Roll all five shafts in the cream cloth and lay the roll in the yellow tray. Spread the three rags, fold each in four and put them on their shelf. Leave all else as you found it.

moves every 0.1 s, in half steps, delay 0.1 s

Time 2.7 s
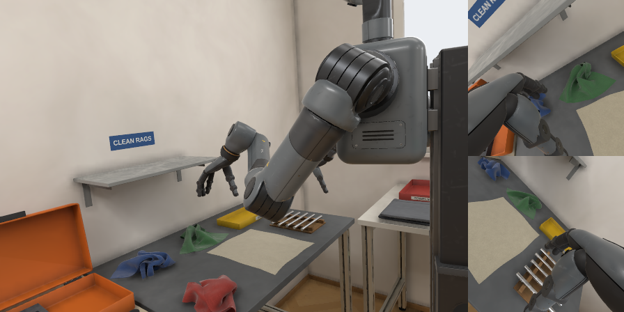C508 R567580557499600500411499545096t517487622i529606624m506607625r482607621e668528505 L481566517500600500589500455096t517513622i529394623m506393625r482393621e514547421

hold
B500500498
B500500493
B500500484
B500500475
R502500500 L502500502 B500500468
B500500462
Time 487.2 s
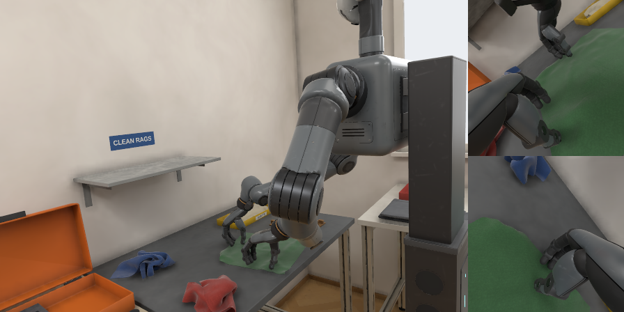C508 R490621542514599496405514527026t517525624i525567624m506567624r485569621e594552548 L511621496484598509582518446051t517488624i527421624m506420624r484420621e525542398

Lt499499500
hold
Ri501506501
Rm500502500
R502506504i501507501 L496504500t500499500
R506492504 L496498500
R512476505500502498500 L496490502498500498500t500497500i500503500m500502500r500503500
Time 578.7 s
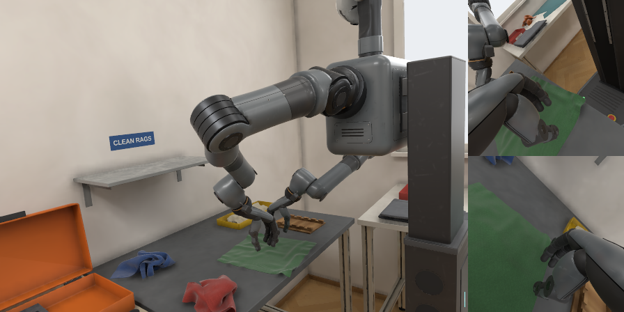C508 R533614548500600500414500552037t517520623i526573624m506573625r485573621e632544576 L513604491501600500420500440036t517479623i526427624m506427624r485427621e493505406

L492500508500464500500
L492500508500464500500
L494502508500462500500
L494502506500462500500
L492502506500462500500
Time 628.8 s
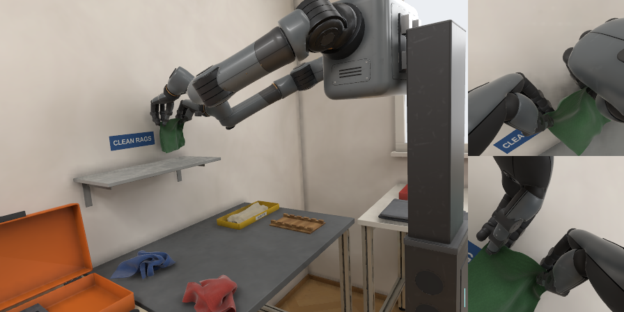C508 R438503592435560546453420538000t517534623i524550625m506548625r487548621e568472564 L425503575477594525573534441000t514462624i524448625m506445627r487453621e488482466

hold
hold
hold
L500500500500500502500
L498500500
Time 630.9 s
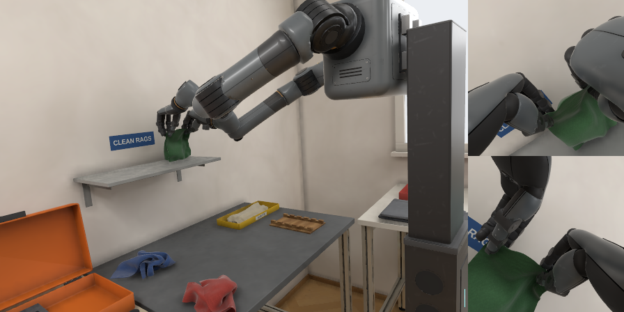C508 R448515584432557547456418536000t517534623i524550625m506548625r487548621e573477569 L434515568473592528572539443000t514462624i524448625m506445627r487453621e490492454

R523520483 L523520481500500502500
R523520483 L523520481502500502500
R523522485502500500500 L521520481
R521522485502500502500 L521522483
R521522485 L521524485500500502500
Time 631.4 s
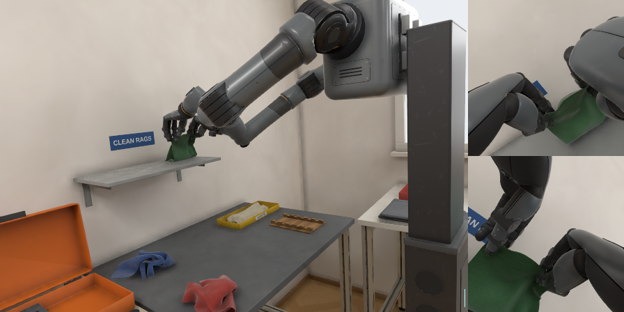C508 R453520580432555548457417534000t517534623i524550625m506548625r487548621e576480571 L439520563472592529572540443000t514462624i524448625m506445627r487453621e493496448

R521524485502500500500 L519526485
R521526485502500500500 L519526483
R519526487502500502500e504508498 L519526483502500502500e509510476
R519526487 L521526485
R519524485 L519526485
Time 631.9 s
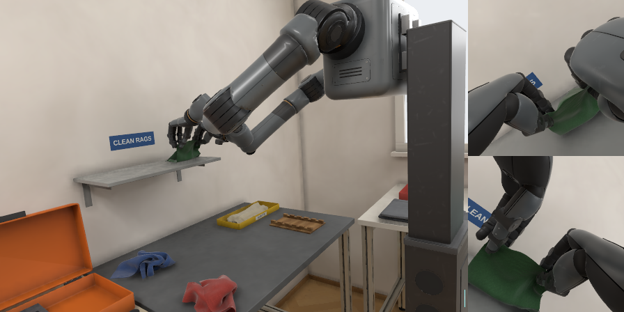C508 R459527576431553548458416533000t517534623i524550625m506548625r487548621e578483570 L445528559470591529571542444000t514462624i524448625m506445627r487453621e496500442

R521526485 L519526485
R521524485502500502500 L519526485502502500500
R521524487 L519524485502502502500
R519522487 L517522485
R514520489 L517520487
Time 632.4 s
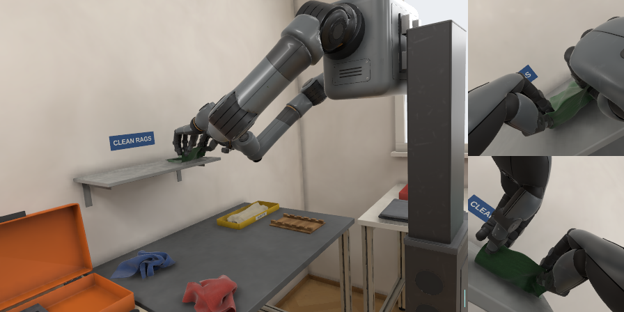C508 R463533572430552549459415533000t517534623i524550625m506548625r487548621e580487570 L449534555469590530570543444000t514462624i524448625m506445627r487453621e499504438

R508514492 L510514492
hold
L500500500
hold
hold
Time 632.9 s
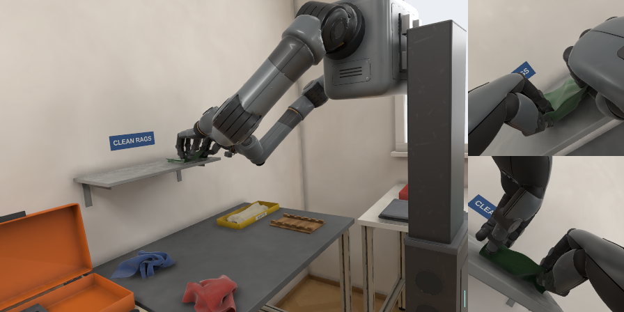C508 R465535571430553549459415533000t517534623i524550625m506548625r487548621e581488569 L451536554469590530570543443000t514462624i524448625m506445627r487453621e500505436

hold
R504500498502500502500 L502502496502500502500
R506502496 L504504496504500504500
R506502494502502502500 L506504494504500504500
R504502494 L506504494
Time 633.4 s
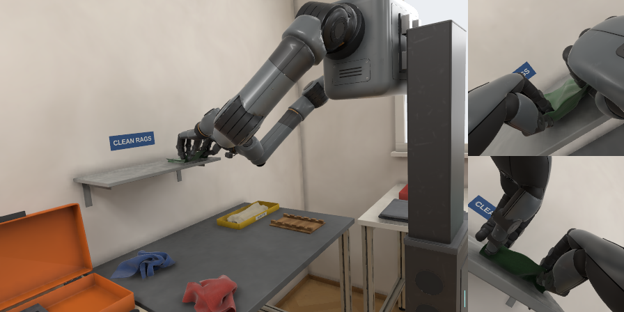C508 R466536570430551550460414532000t517534623i524550625m506548625r487548621e581489569 L452537553467589532569546444000t514462624i524448625m506445627r487453621e502506435

R504504494502500500500 L506504494504500502500
R504504496502500500500 L506504496504500504500
R504502498 L504504498
hold
hold
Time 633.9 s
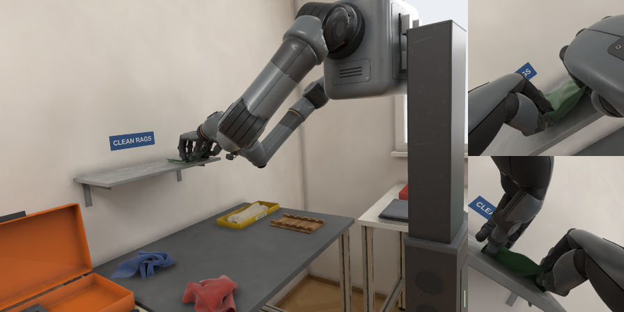C508 R466536569430550550461414531000t517534623i524550625m506548625r487548621e581489569 L453538553465588534568548445000t514462624i524448625m506445627r487453621e504508434

R500500500
Rt503530488m500491495
Rt502522492i499488495m500497497r500504500 Lt505477491i499512495m500508495r500495500
Rt501507498i500505500m500509500r499513501 Lt504495497i500496499m500497497r499486501
Rt500496500i501513500m500517501r499515500 Lt503508500i501490500m500489500r499484500
Rt500493500i501515500m500514500 Lt503511500i501485500m500491498r499489500
Rt500491501i501512499m500509499r499507499 Lt501512501i501489500m500493499r499494500
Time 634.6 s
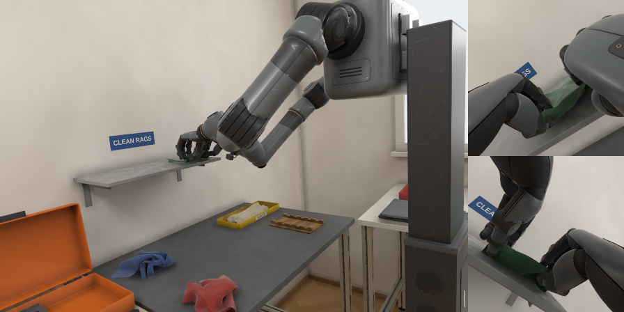C508 R466536569430550550461414531013t517532623i525561625m506563625r486562621e581489569 L453538552465588534569548445014t517467623i525438625m506436625r486437621e504508434

Rt500496501i500505500m500502500 Lt500505500i500496500m500498499r500497500
Rr500502500 Lt500501500i500501500
Ri500499500
Ri500499500 L502498500
R502498498 L502498498t500499500
R504496496 L502494498
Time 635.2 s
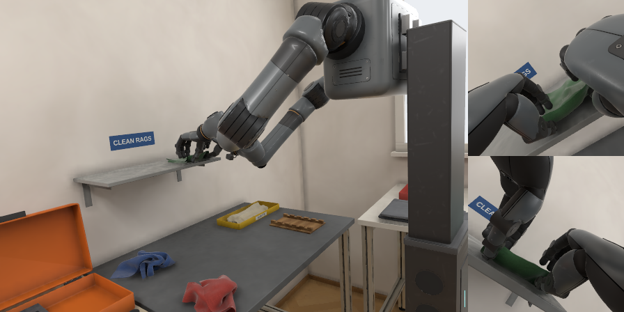C508 R466536569430550550461414531021t517528624i525565625m506565625r486566621e581489569 L453538552466588534568548445021t517472623i525435625m506434624r486435621e504507434

R508494494 L504490496
R514488491 L508482494
R516486489e505488514 L508476492
R510490490 L506482494
R504496496
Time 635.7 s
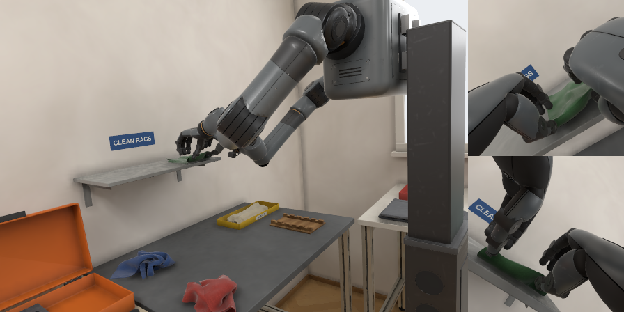C508 R469534567430550550461414531021t517528624i525565625m506565625r486566621e582488571 L454533551465588534568548445020t517471623i525435625m506434624r486435621e503506432

hold
hold
hold
hold
R512490493 L504492494500500498500
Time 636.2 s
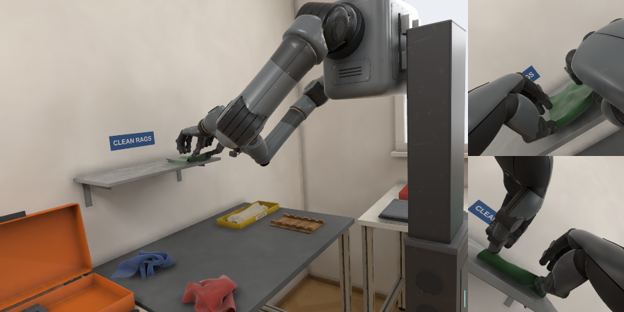C508 R470533567430550550461414531021t517528624i525565625m506565625r486566621e582487572 L454533551466588534569548445020t517471623i525435625m506434624r486435621e503506432

R525482487498500496500 L506482490498500496500e488486490
R530478489494500492500 L509476488496500496500
R530476491492500492500 L510474488496500496500
R526478497490502490500 L507474486494500494500
R522482501491502488500 L505476486492500494500
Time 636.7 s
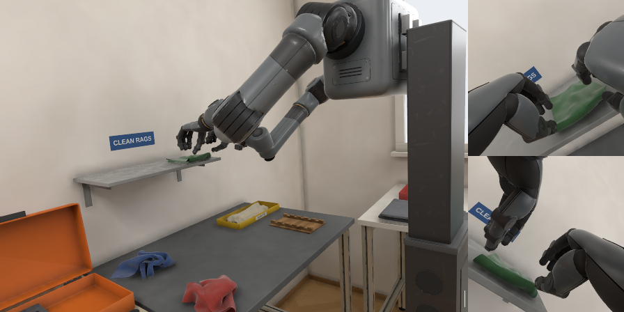C508 R476528564433556548456418535021t517528624i525565625m506565625r486566621e588484579 L456528548469590532570544444020t517471623i525435625m506434624r486435621e500503429

R516484503491500488500 L501482488492500494500
R514486505491500488500e513478521 L500486490492500492500
R516486507491502488500 L498488490492500492500
R516486507491502486500 L498490490492500494500
R514486505491502486500 L498490492490498494500
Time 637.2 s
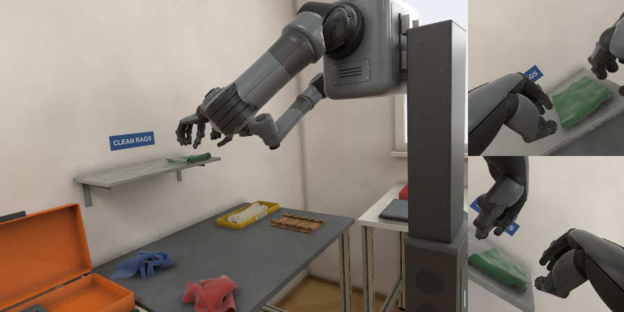C508 R481525565441568543447427543021t517528624i525565625m506565625r486566621e592479584 L457524545475594525573535441020t517471623i525435625m506434624r486435621e497498428

R516486505491502488500 L500488492490498492500
R516486507491502488500 L498490492492500492500
R514486505491500488500 L496490492492500494500
R514484505493500488500 L496490490492500494500
R516486505493502486500 L498490490492500494500
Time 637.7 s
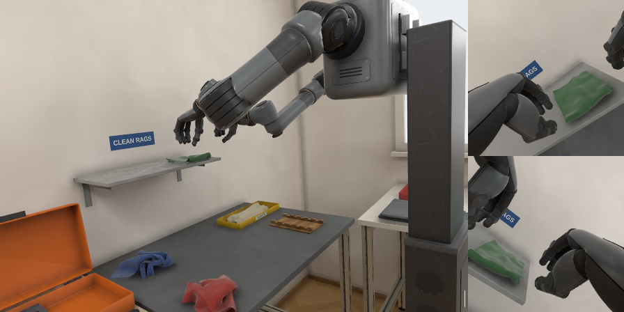C508 R486521567452580537438439549021t517528624i525565625m506565625r486566621e596475588 L456521542482597517576524439020t517471623i525435625m506434624r486435621e494495429

R516486507491502486500e509476512 L498490492490500492500
R514486507491502488500 L498490492490500492500
R512488505492500490500 L498492494494500494500
R510490504494500490500 L500494496496500496500
R506492502 L500496496
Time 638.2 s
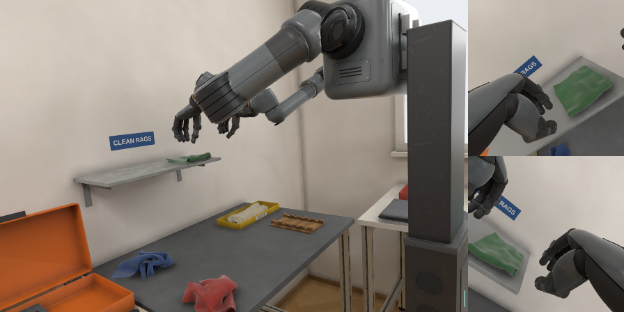C508 R490518568462587531432451554021t517528624i525565625m506565625r486566621e599470591 L456519540489599510577515438020t517471623i525435625m506434624r486435621e492492430

R502496500498500498500 L500500498498500500500
hold
hold
R514504499498500498500t500499500i500501500m500501500r500501500 L503502484500498500500t500504500i500497500m500497500r500497500
R530506497496500496500 L508504464498494498500t500506500i501494500m500494500r499494500
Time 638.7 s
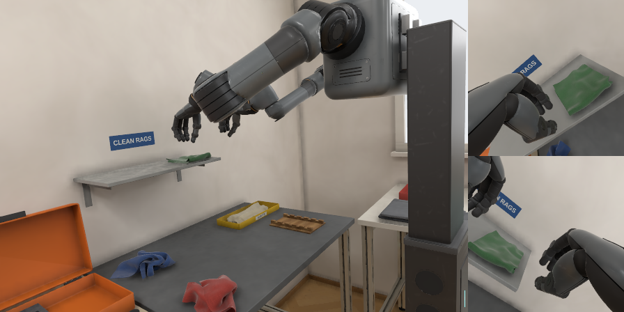C508 R490518568463588530431452555021t517528624i525565625m506565625r486566621e600469591 L456519539489599510577515438020t517471623i525435625m506434624r486434621e492492429

R546508496494502492500 L512506442498492498500m500495500e508488450
R558510492490502490500 L515506427498492498500
R566516493489500488500e543490516 L515510419496492496500
R568522495489500488500e543488514 L513514418496490496500
R564530499491500488500 L509524422496490496500
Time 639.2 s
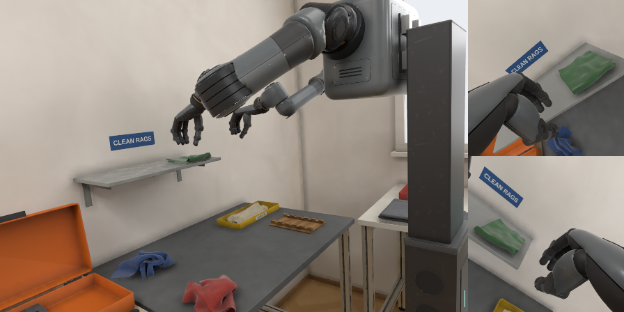C508 R505521567471593523428463558022t517527624i525566625m506566625r486566621e610468595 L459522521491599507582512444032t517477623i526429625m506429624r485429621e497488412

R560540503491500486500 L505532426496490494500
R556546504491500486500 L501540430496490494500
R554546504491500488500 L497546432496490494500
R554546504491500488500 L497548430496490494500
R554548502491500488500e536498504 L497548430496490494500
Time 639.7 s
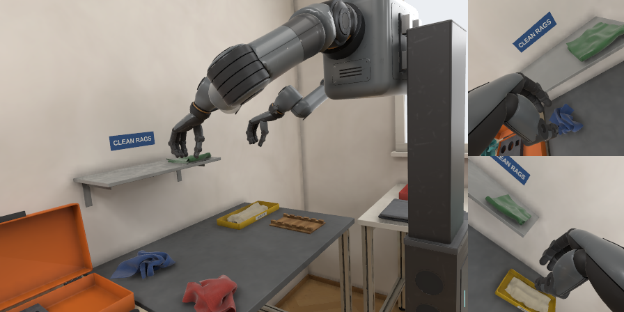C508 R522533567482597514424477561022t517527624i525566625m506566625r486566621e622469597 L460532501495600503587506452032t517477623i526429625m506429624r485429621e505483397

R552544502490500490500 L499546434496490496500
R546538504490500490500 L499542440496490496500
R536530504492500492500 L498532454496494496500
R524522503496500494500 L497522468498496498500e511486484
R510512500 L497512484
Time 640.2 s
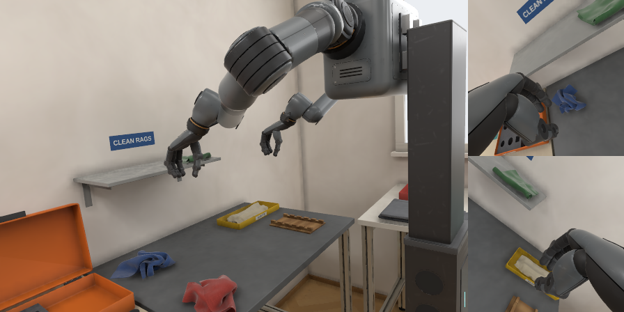C508 R535543567492599507422489562022t517527624i525566625m506566625r486566621e630469597 L460543485499600500591501459032t517477623i526429625m506429624r485429621e512480389

R502504500
R500500500 L500500500
hold
hold
hold
hold
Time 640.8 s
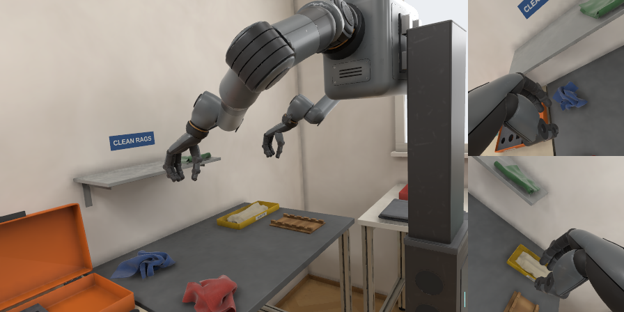C508 R535544567492599507422490562022t517527624i525566625m506566625r486566621e630469597 L460544484499600500591501459032t517477623i526429625m506429624r485429621e512479389

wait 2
R500502500 L500502500
R500512500e498510500 L502512500e500512500
R500526500e498524500 L502524500e500526500
R500538500e500536500 L500536500e500538500
R500546500e500544500 L498546500e500544502
R500552500e500550498 L500554500e502550502
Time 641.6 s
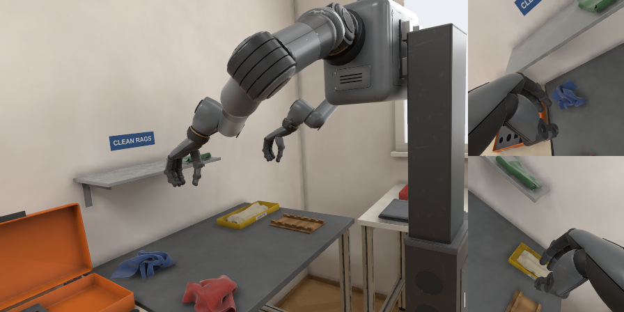C508 R535551567492599506422490562022t517527624i525566625m506566625r486566621e630477597 L460550484499600500591501459032t517477623i526429625m506429624r485429621e512487389

R500548500e500546498 L500548500e500546502
R500540500e500540500 L500540500e500542500
R500538500e500540500 L500538500e500540500
R502540500e500540500 L502540500e500540500
R500540500e500540500 L502540500e500540500
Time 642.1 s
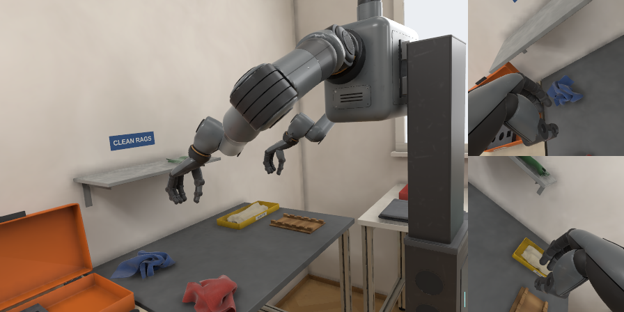C508 R535563567492599507422490562022t517527624i525566625m506566625r486566621e630488597 L460563484499600500591501459032t517477623i526429625m506429624r485429621e512499389

R500538500e500540500 L500538500e500540500
R500540500e500540500 L500540500e500540500
R500538500e500540500 L500538500e498540500
R500540500e500542500 L500540500e498542500
R500540500e500542500 L500542500e500542500
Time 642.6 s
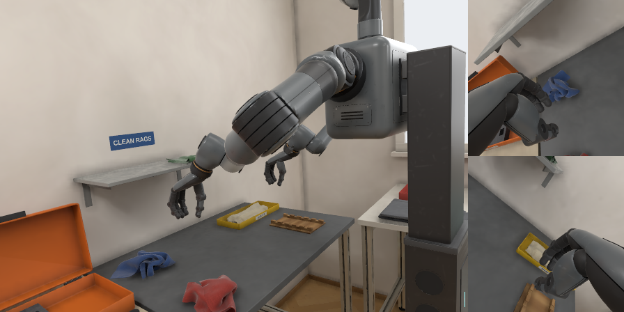C508 R535574567492599506422490562022t517527624i525566625m506566625r486566621e630500597 L460574484499600500591501459032t517477623i526429625m506429624r485429621e512510389

R500536500e502538500 L500536500e500538500
R500524500e502528502 L500522500e498528498
R502510500 L502510500
hold
L500500498
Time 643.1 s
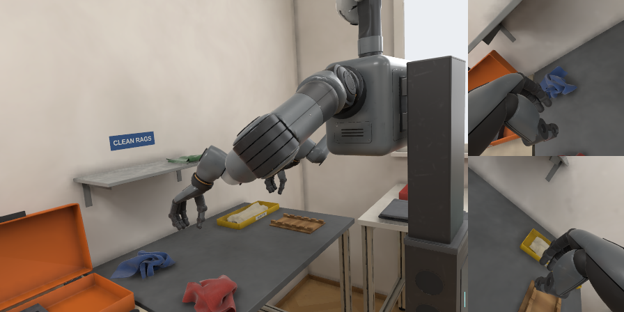C508 R535581568492599507422490562022t517527624i525566625m506566625r486566621e630506597 L460580484499600500591501459032t517477623i526429625m506429624r485429621e512516389

hold
hold
L505510488
L509522474500500498500
L514530461
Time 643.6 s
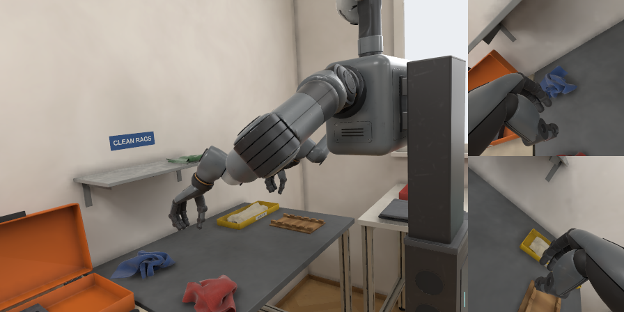C508 R535581568492599506422490562022t517527624i525566625m506566625r486566621e630506597 L461582482500600500591500459032t517477623i526429625m506429624r485429621e514516387

L518536453
L520540451
L518540451
L518542451
L518540453e533496481
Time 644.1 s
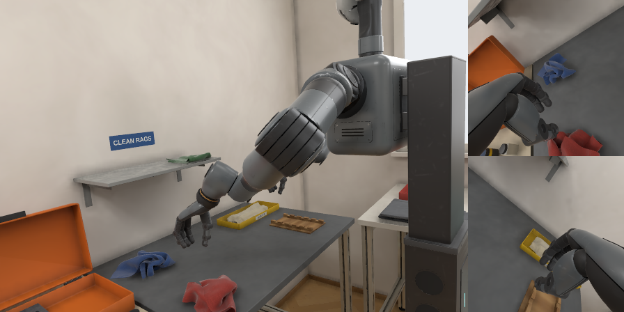C508 R535581567492599506422490562022t517527624i525566625m506566625r486566621e630506597 L465592469500600500591500459032t517477623i526429625m506429624r485429621e524515380

L516532461
R500500500 L511522472
L505512486
hold
hold
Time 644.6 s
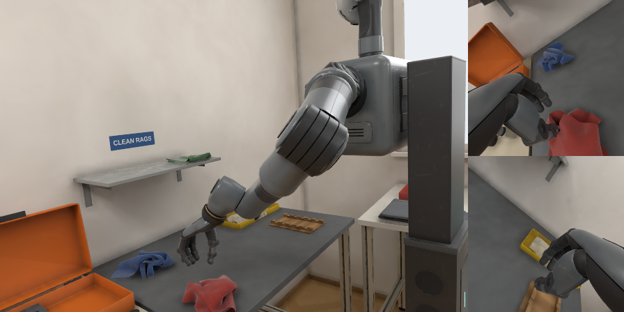C508 R535581567492599507422490562022t517527624i525566625m506566625r486566621e630506597 L468599461500600500591500459032t517477623i526429625m506429624r485429621e529514377

hold
hold
L500500500498504496500t500503500i500498500m500497500r500498500
L500500502496510494500t500508500i501493500m500493500r499493500
L498502502494514492500
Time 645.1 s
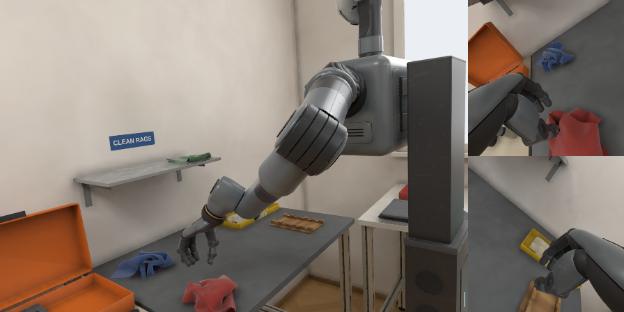C508 R535581567492599507422490562022t517527624i525566625m506566625r486566621e630506597 L468599462502600499590498457035t517479623i526428625m506427624r485427621e526512378

L498504502494518490500
L500504502494520490500
L500504502494518490500
L500504502492518490500
L500502504492518490500
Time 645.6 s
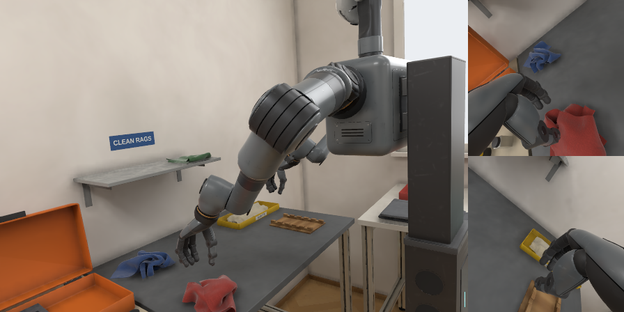C508 R535581567492599507422490562022t517527624i525566625m506566625r486566621e630506597 L468600462511599492580486441046t517485623i526422625m506422624r485422621e516502382

L498502504492518490500
L498504502492518490500
L498504502492518492500
L500502502492518492500
L500502502490518492500
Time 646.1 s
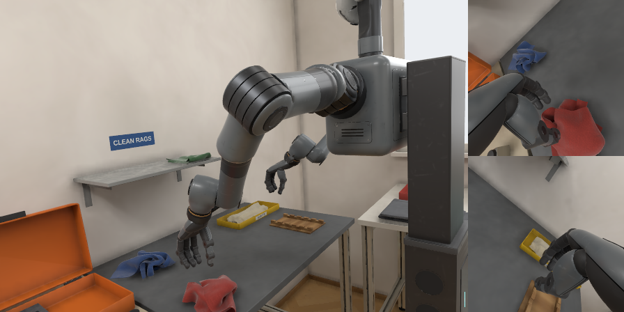C508 R535581568492599507422490562022t517527624i525566625m506566625r486566621e630506597 L468601462517597483568476431047t517485623i526422625m506422624r485422621e508496387

L500502504490518492500
L500502504490520492500
L500504504490520494500
L500504504490518494500
L500504502490518494500
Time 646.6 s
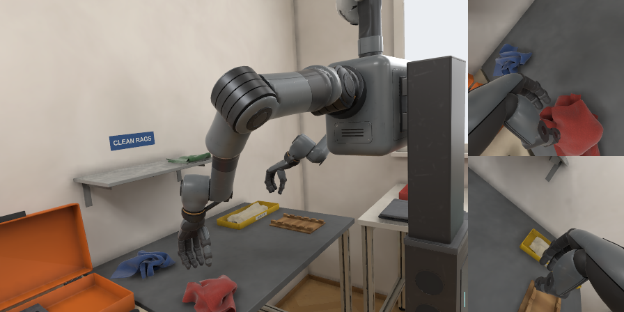C508 R535581568492599507422490562022t517527624i525566625m506566625r486566621e630506597 L468601463520593470553464423047t517485623i526422625m506422624r485422621e503497391

L500502502490518494500
L500502504488518493500
L502504504488518493500
L502508504488518495500
L500510504488518495500
